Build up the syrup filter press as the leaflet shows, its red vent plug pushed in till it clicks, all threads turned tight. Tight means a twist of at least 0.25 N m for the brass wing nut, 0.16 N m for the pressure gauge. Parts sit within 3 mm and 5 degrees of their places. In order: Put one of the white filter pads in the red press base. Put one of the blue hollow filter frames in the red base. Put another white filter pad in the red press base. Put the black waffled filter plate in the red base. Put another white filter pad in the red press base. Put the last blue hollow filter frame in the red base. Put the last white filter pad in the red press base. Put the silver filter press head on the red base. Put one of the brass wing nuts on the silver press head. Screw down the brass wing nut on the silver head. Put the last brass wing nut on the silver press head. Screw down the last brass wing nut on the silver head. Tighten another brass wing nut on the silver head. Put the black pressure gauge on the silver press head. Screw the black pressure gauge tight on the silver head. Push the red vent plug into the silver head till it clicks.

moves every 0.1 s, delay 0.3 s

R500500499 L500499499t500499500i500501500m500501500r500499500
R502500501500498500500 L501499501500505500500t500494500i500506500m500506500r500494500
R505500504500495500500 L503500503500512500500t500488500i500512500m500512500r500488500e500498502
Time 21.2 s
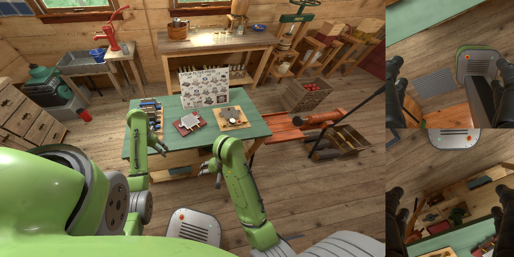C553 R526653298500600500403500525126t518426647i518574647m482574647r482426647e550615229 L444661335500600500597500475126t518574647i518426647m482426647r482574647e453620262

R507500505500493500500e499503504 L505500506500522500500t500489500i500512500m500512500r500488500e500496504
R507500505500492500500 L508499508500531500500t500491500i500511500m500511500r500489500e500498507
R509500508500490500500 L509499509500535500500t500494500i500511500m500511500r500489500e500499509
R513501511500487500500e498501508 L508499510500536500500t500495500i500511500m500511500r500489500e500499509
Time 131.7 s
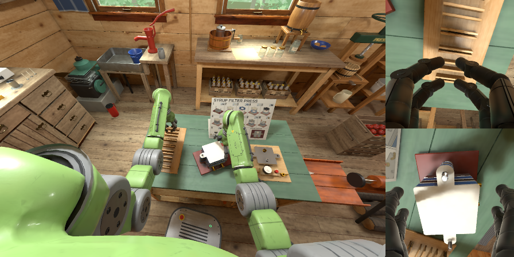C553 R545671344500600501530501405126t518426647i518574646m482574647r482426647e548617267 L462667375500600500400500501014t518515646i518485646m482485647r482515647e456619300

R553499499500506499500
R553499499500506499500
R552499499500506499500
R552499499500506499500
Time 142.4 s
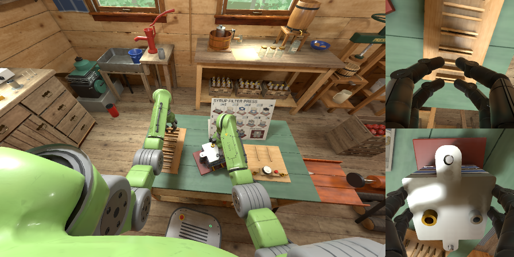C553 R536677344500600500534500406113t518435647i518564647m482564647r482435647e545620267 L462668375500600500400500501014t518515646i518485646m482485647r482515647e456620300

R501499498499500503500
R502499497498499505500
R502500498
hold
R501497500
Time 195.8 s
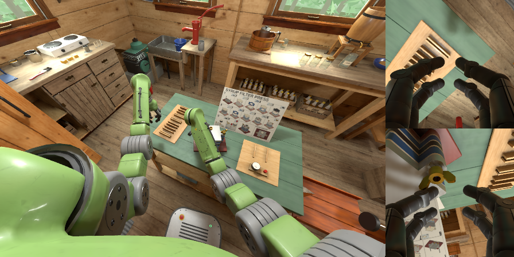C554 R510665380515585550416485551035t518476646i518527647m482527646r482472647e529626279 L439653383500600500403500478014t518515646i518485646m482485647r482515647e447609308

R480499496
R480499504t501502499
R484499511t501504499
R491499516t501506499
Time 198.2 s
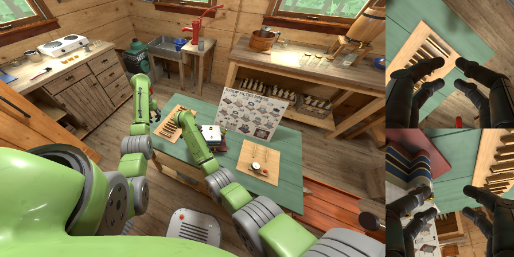C553 R499667379516586549416486552044t519467647i518527647m482527646r482472647e524625279 L438653383500600500403500478014t518515646i518485646m482485647r482515647e447609309

R520499505
R522499498t499500500
R520499491t499498500
R516500484t499496501
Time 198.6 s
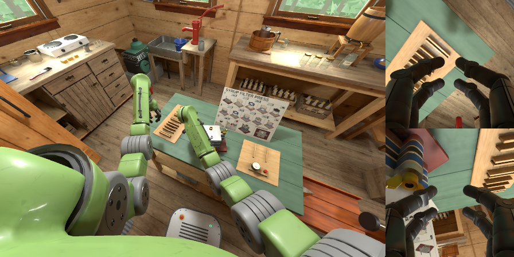C554 R503667386516586549416486552035t519476646i518527647m482527646r482472647e525621284 L439653383500600500403500478014t518515646i518485646m482485647r482515647e448609308

R510501480t499494501
R503502478t500492502
R495503478t500492502
R487502482t501493502
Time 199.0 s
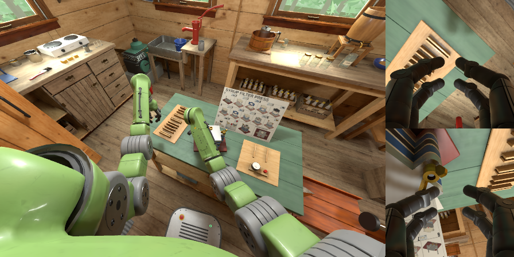C554 R510666382515585550416485551032t518479645i518527647m482527646r482472647e529625281 L439653383500600500403500478014t518515646i518485646m482485647r482515647e447609308

R482500489
R480499497
R480500504t501502499
R485499511t500504499
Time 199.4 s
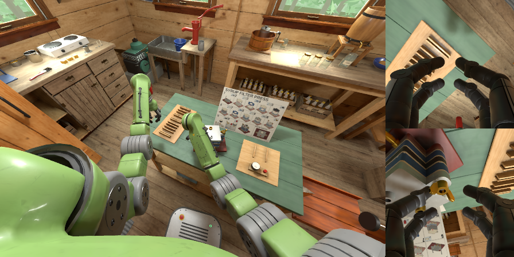C553 R506667375515585550415485551043t518469648i518527647m482527646r482472647e529629275 L438653383500600500403500478014t518515646i518485646m482485647r482515647e447609308

R491498516t500506499
R498498519t500507499
R506499519t500508498
R514499515
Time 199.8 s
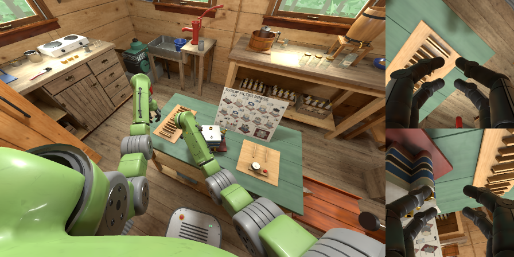C553 R499667378516586549415486552044t519467648i518527647m482527646r482472647e525626278 L438653383500600500403500478014t518515646i518485646m482485647r482515647e447609309

R518499509t500503499
R517499503t499500500
R513499499t499498501
R507500498
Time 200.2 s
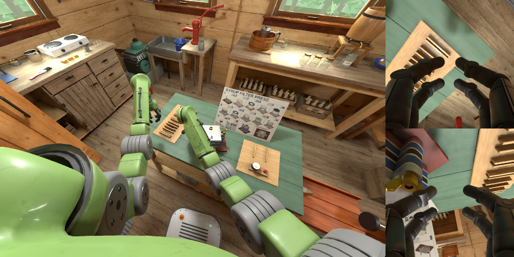C554 R502667386516586549416486552036t519475645i518527647m482527646r482472647e524621284 L439653383500600500403500478014t518515646i518485646m482485647r482515647e448609308

Rt500496502
Rt500495501
Rt500495501
R502499499t500495501
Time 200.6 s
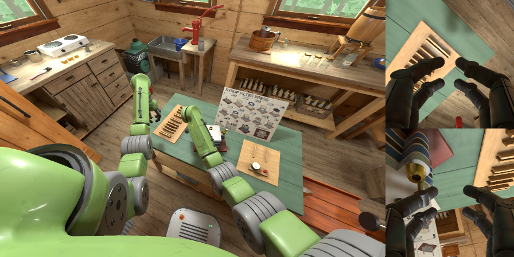C553 R506667386515586549416485552035t518476646i518527647m482527646r482472647e526622284 L439653383500600500403500478014t518515646i518485646m482485647r482515647e447609308

R502494498t500495501
R502488498499496499500t500495501
R502486496496488495500t500496501
R501489495493478491500t500501500
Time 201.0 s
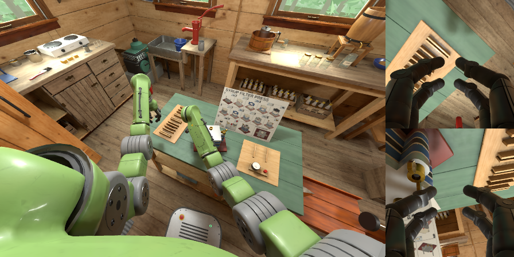C553 R506666386516586549416486552037t518474646i518527647m482527646r482472647e527622284 L439653383500600500403500478014t518515646i518485646m482485647r482515647e448609308

R501494494490469487500
R502499493488463484500t500503499
R502500494487461483500
R503500494487460484500
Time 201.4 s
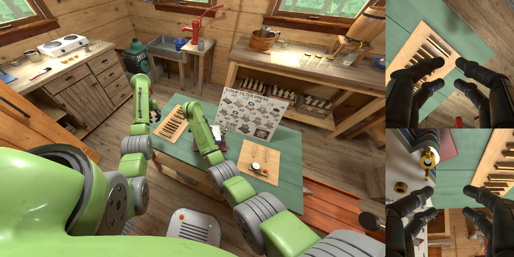C553 R506662385513588546405498530041t518470647i518527647m482527646r482472647e527621285 L438653383500600500403500478014t518515646i518485646m482485647r482515647e447609308

R503499493488459487500
R503499492489458488500
R502499493489458489500
R502500493489457489500
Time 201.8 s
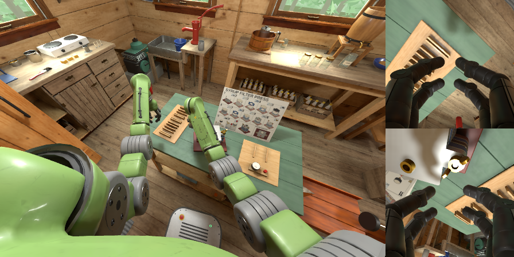C554 R507662382510593535407521470038t518473646i518527647m482527646r482472647e527617288 L439653383500600500403500478014t518515646i518485646m482485647r482515647e447609308

R502499493490457491500
R503500493490457493500
R503500493490456494500
R503500493490456494500
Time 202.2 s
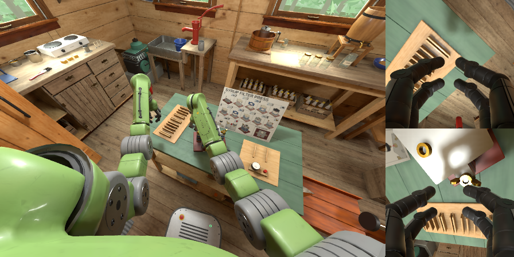C553 R508663380507597525449524418038t518473646i518527647m482527646r482472647e528613291 L438653383500600500403500478014t518515646i518485646m482485647r482515647e447609308

R502500493491456496500
R502499493492456498500
R503500492492456499500
R503500493493459499500
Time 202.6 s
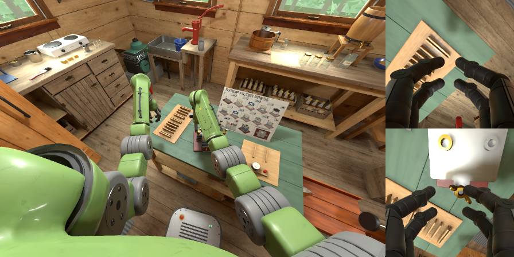C554 R508663377503599513513512402038t518473646i518527647m482527646r482472647e529608294 L438653383500600500403500478014t518515646i518485646m482485647r482515647e447609308

R502499494495468500500
R501499496497479500500
R501499497498491500500
R501499497499498500500
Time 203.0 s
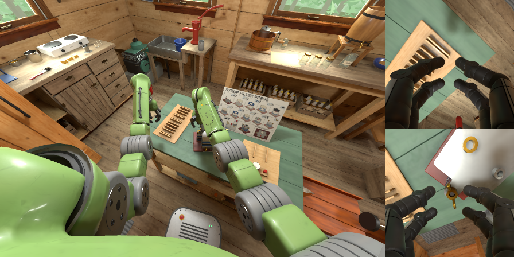C554 R509664374500600502568502427038t518473646i518527647m482527646r482472647e530603298 L438653383500600500403500478014t518515646i518485646m482485647r482515647e447609308

hold
R501499499
hold
hold
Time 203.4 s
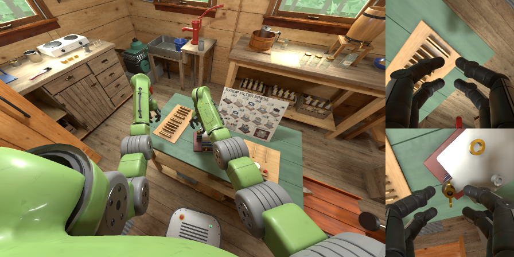C554 R509664373500600499577500436038t518473646i518527647m482527646r482472647e530601299 L438653383500600500403500478014t518515646i518485646m482485647r482515647e447609308

hold
hold
R502499497
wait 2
R501499498
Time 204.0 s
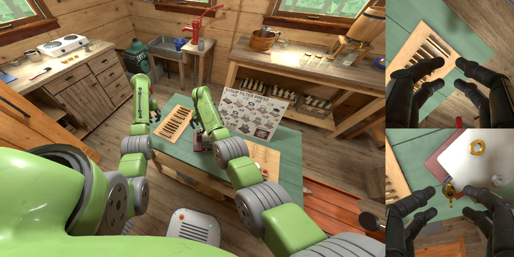C554 R509664374500600500577500436038t518473646i518527647m482527646r482472647e530600299 L438653383500600500403500478014t518515646i518485646m482485647r482515647e447609308

hold
Rt500501500i500498500m500499500r500502500
R500501498500498500500t500504500i500495500m500496500r500506500
R500503498501496500500i500495500
R500506498501497500500t500504500i500495500m500496500r500506500
R500508498500498500500t500504500i500495500m500496500r500506500
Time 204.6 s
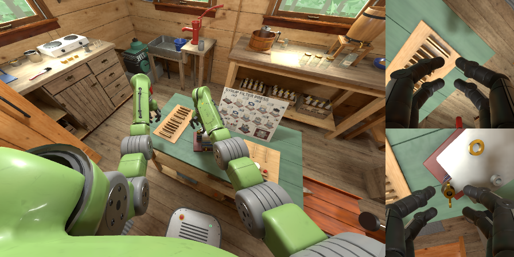C554 R509664373500600500577500436038t518473646i518527647m482527646r482472647e530601299 L438653383500600500403500478014t518515646i518485646m482485647r482515647e447609308

R500509498t500504500i500496500m500496500
R500509499t500504500m500496500
R501507498t500504499i500494498m500494499r500506498
R501505498t500501500i500499500m500499500r500501500
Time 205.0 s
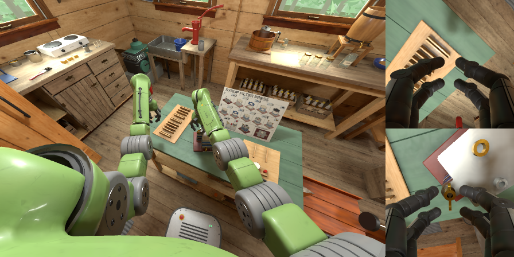C553 R509667373500600500580500440027t518478646i518521647m482522646r482479647e530602299 L438653383500600500403500478014t518515646i518485646m482485647r482515647e447609308

R501502498m500499500r500499500
Rt500500501
hold
hold
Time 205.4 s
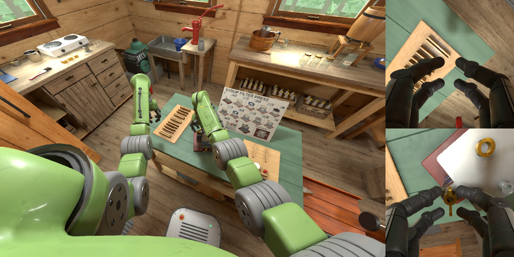C554 R509670373500600500580500440018t518482646i518516646m482517646r482484646e530602299 L438653383500600500403500478014t518515646i518485646m482485647r482515647e447609308

Rt500502500i500498500r500502500
Rt500505500i500495500m500496501r500505500
Rt500505500
Rt500505500i500495500m500495500r500505500
Rt500505500i500495500m500494500r500505500
Rt500505500i500495500m500494500r500505500
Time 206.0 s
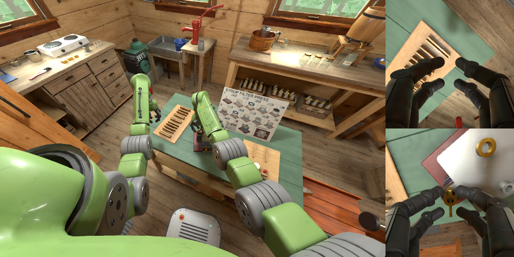C554 R509670374500600500580500440014t518485647i518515647m482516647r482485647e530602299 L438653383500600500403500478014t518515646i518485646m482485647r482515647e447609308

Rt500505500i500495500m500494500r500505500
Rt500505500i500499500m500494500r500505500
Rt500501500m500499500r500505500
Rt500509495i500486493m500486493r500512494
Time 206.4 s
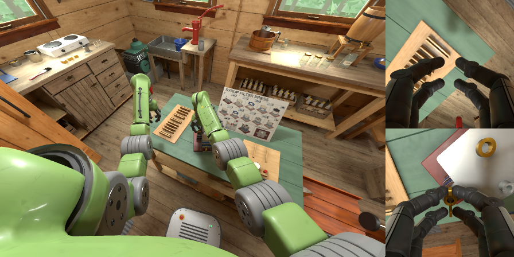C554 R509670374500600500580500440003t518491647i518510647m482510647r482490647e530602299 L438653383500600500403500478014t518515646i518485646m482485647r482515647e447609308

Rt500519489i500471484m500472483r500525485
Rt500527482i500461472m500461471r500536473
Rt500526483i500462474m500462473r500535475
Rm500463474
Rt500525484i500463475
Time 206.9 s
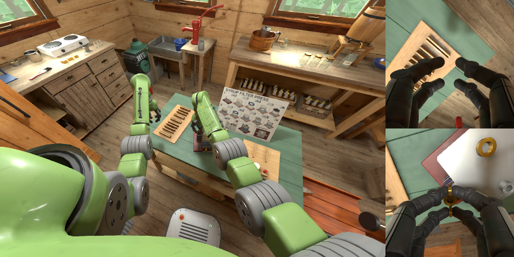C554 R509670373500600500580500440000t518493646i518508646m482508647r482493646e530602299 L438653383500600500403500478014t518515646i518485646m482485647r482515647e447609308

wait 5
R501497498
hold
hold
R501497498501508500500
R501497498501518500500
R501497498500525500500
R501497498500530500500
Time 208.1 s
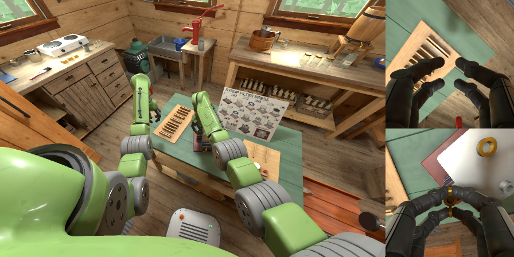C554 R509670373500600500579500439000t518494646i518508646m482508646r482494646e530602298 L438653383500600500403500478014t518515646i518485646m482485647r482515647e447609308

R501497498500532500500
R501497498500532500500
R501497498500532500500
R501497498501532500500
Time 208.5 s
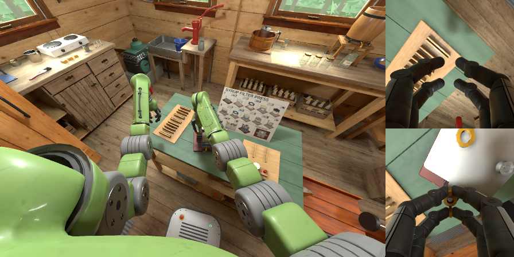C554 R509671373500600500549500413000t518494646i518508646m482508646r482494646e530604298 L438653383500600500403500478014t518515646i518485646m482485647r482515647e447609308

R501497497501532500500
R500497497500533500500
R500497498500533501500
R500497498500532501500
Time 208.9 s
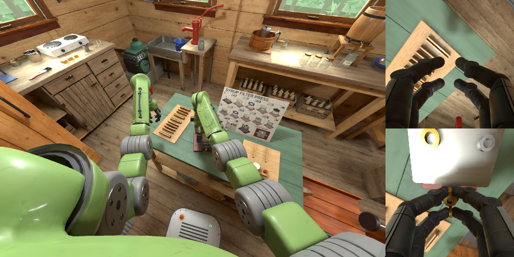C554 R509671373500600500503500400000t518494646i518508646m482508646r482494646e530604298 L438653383500600500403500478014t518515646i518485646m482485647r482515647e447609308

R500497497500532500500
R500497497500532500500
R500497498500532500500
R500497498500533500500
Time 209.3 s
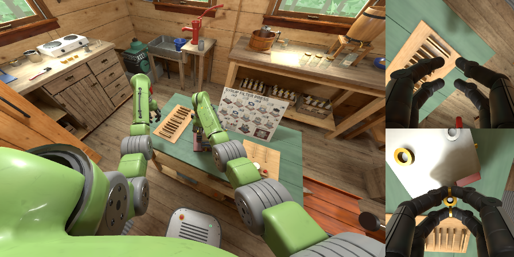C554 R509671373500600500455500411000t518494646i518507646m482508646r482494646e530605298 L438653383500600500403500478014t518515646i518485646m482485647r482515647e447609308

R500497497501533500500
R500497498501531500500
R500497498500526501500i500465476
R500497498500522501500
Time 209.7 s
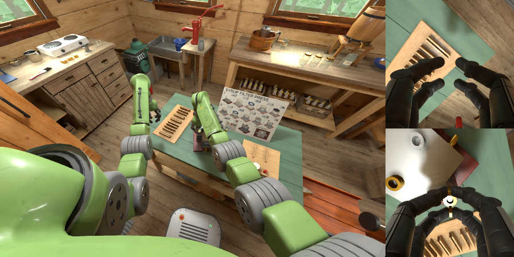C554 R509671373500600500418500442000t518493646i518507646m482508646r482494646e530606298 L438653383500600500403500478014t518515646i518485646m482485647r482515647e447609308

R500497498500519500500
R500497498500519500500
R500497498500519500500
R500497498501519500500i500467477
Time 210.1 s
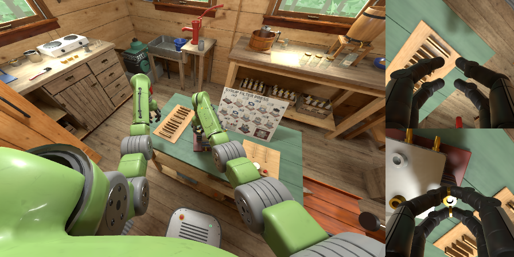C554 R509671373500600500403500476000t518493646i518506646m482508646r482494646e530607298 L438653383500600500403500478014t518515646i518485646m482485647r482515647e447609308

R500497498501519500500
R500497498500519501500
R500497498500519501500
R500497498500519500500
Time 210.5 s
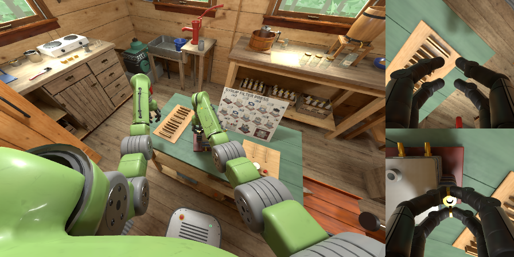C554 R509671373500600500400500503000t518492646i518506646m482508646r482494646e530607298 L438653383500600500403500478014t518515646i518485646m482485647r482515647e447609308

R500497498500520500500t501528483i500468478r500532477
R500497498501519500500
R500497498501514500500
R500497498500510500500
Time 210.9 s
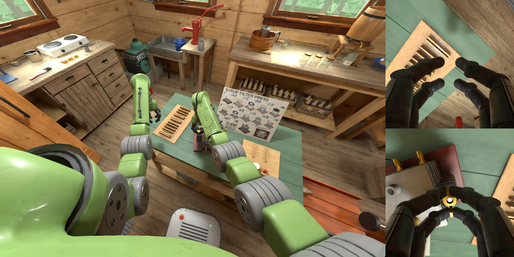C554 R509671373500600500405500530000t518491647i518505645m482509646r482495645e530607298 L438653383500600500403500478014t518515646i518485646m482485647r482515647e447609308

R500497498500508500500
R500497498500508500500
R500497498501508500500t501529482i500469479r500531478
R500497498501507501500
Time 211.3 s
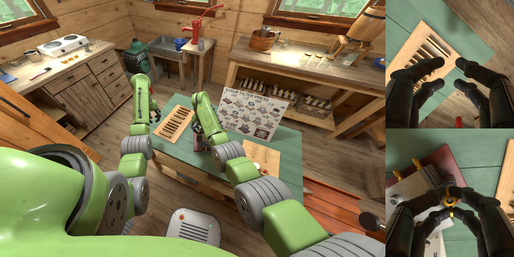C554 R509671373500600500412500547000t518491647i518505645m482509647r482496645e529607298 L438653383500600500403500478014t518515646i518485646m482485647r482515647e447609308

R500497498500507501500
R500497498500508500500
R500497498501508500500
R500497498501508500500
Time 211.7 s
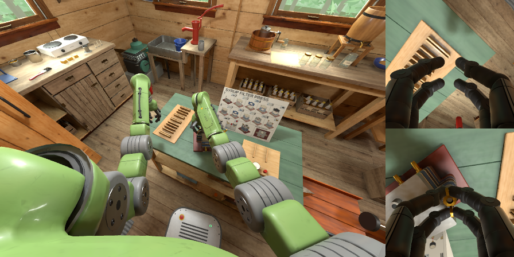C554 R509671373500600500416500554000t518491647i518505645m482510647r482496645e530607298 L438653383500600500403500478014t518515646i518485646m482485647r482515647e447609308

R500497498500508500500i500470480m500460473
R500497498500508500500
R500497498500508500500
R500497498500508500500
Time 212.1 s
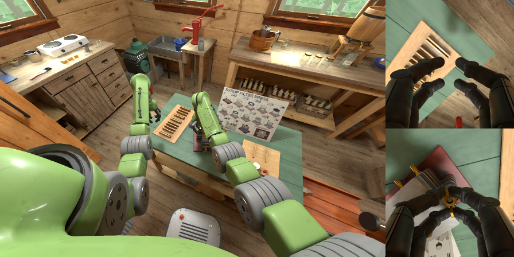C554 R509671373500600500422500562000t518491647i518504645m482510647r482496645e530608298 L438653383500600500403500478014t518515646i518485646m482485647r482515647e447609308

R500497498501508500500r500530479
R500497498501508500500
R500497498500508500500i499471481
R500497498500508500500
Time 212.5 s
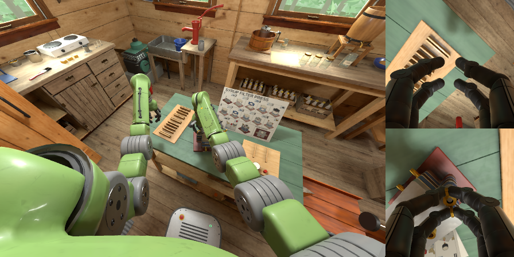C554 R509671373500600500428500569000t518490647i518504645m482510647r482496645e530607298 L438653383500600500403500478014t518515646i518485646m482485647r482515647e447609308

R500497498501508500500
R500497498501509500500t501531481i499472481m499459472r499529480
R500497498500509500500
R500497498500508500500
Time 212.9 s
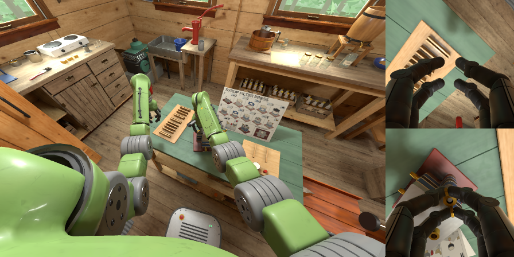C554 R509671373500600500434500575000t518490647i518504645m482511647r482497645e530607298 L438653383500600500403500478014t518515646i518485646m482485647r482515647e447609308

R500497498500508500500
R500497498501509500500
R501499498500500500500t502531481i499473482m499458471r499527481
hold
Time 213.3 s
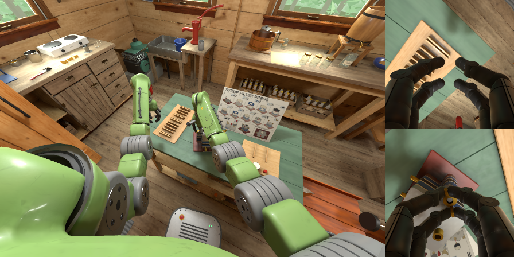C554 R509671373500600500441500581000t517490647i518504645m482511647r482497645e530607298 L438653383500600500403500478014t518515646i518485646m482485647r482515647e447609308

hold
hold
hold
hold
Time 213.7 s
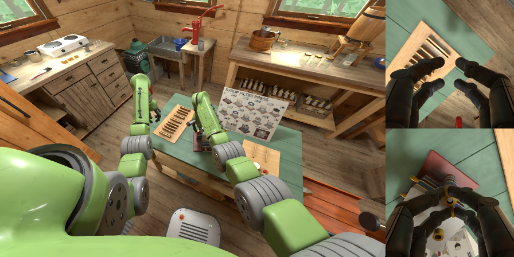C554 R509671373500600500441500580000t517490647i518504645m482511647r482497645e530607299 L438653383500600500403500478014t518515646i518485646m482485647r482515647e447609308

Rt501523487i499480488m499468482r499520488
Rt500507497i500494497m500490496r500506497
Rt500499500i500501500m500501500r500499500
Rt500499500i500501500m500501500r500499500
R501499498t500499500i500502500m500501500r500499500
Rt500498500i500502500m500501500r500498500
Rt501495499i500508500m500505499r500491500
Rt501488499i500515500m500511499r500484500
Rt501485500i500519501m500515499r500480501
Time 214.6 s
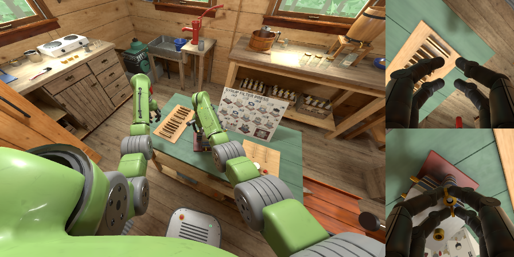C554 R509670373500600500442500581003t517487647i518506646m482514648r482495646e530607299 L438653383500600500403500478014t518515646i518485646m482485647r482515647e447609308

Rt501491500m500510500
hold
Ri500504500
R501498498
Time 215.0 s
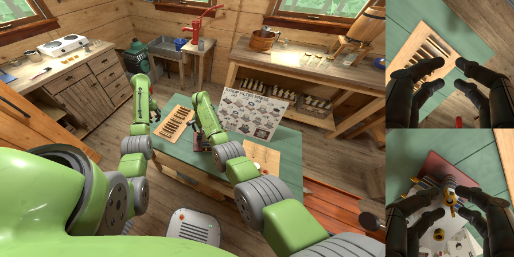C554 R509671373500600500442500581026t518476647i518518646m482523647r482481646e530607299 L438653383500600500403500478014t518515646i518485646m482485647r482515647e447609308

R501497498
R501494498
R501486498500498500500
R504481498500493500500
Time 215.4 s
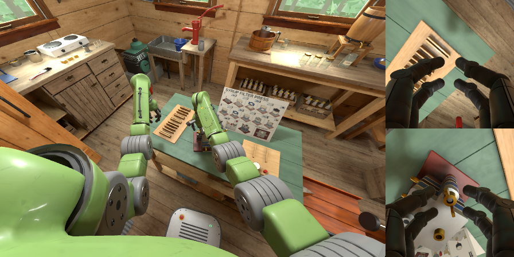C554 R509670373500600500442500581038t519473647i518527647m482528647r482473647e530607299 L438653383500600500403500478014t518515646i518485646m482485647r482515647e447609308

R511485498500479500500
R517492497500466500500
R520497497500458500500
R521498498500454500500
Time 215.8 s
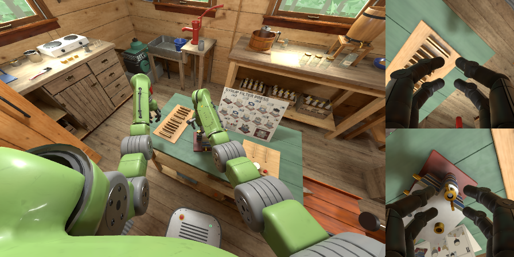C554 R510665373500600500438500579039t519473647i518527647m482528647r482473647e530607298 L438653383500600500403500478014t518515646i518485646m482485647r482515647e447609308

R523499498500453500500
R522499498500453500500
R522499497500453500500
R522498497500453500500
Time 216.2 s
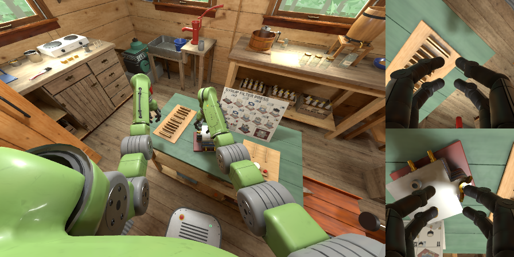C554 R517664373500600500405500530039t519473647i518527647m482528647r482473647e534609297 L438653383500600500403500478014t518515646i518485646m482485647r482515647e447609308

R522499498500453499500
R522499498500453499500
R522499498500453500500
R522499497500453500500
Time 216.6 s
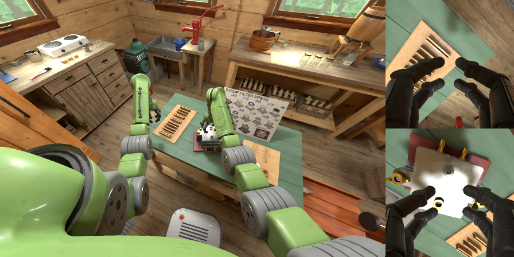C554 R527663373499600500408500461039t519473647i518527647m482528647r482473647e539609296 L438653383500600500403500478014t518515646i518485646m482485647r482515647e447609308

R522498497500453500500
R522499498500453499500
R522499498500453499500
R521499497500455500500
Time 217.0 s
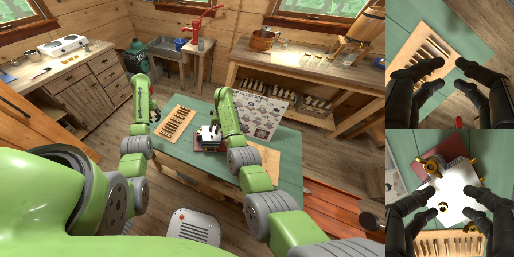C554 R536663372500600500456500410039t519473647i518527647m482528647r482473647e543609295 L438653383500600500403500478014t518515646i518485646m482485647r482515647e447609308

R517498498500464500500
R512499498500474500500
R507499498500487500500
hold
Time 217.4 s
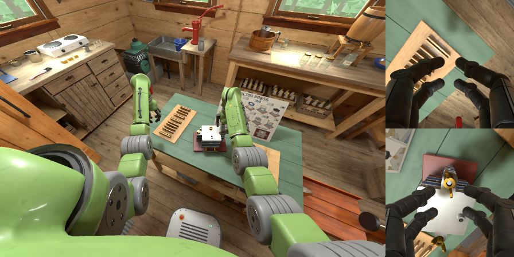C554 R545663372500600500525500403039t519473647i518527647m482528647r482473647e547607295 L438653383500600500403500478014t518515646i518485646m482485647r482515647e447609308

hold
hold
hold
hold
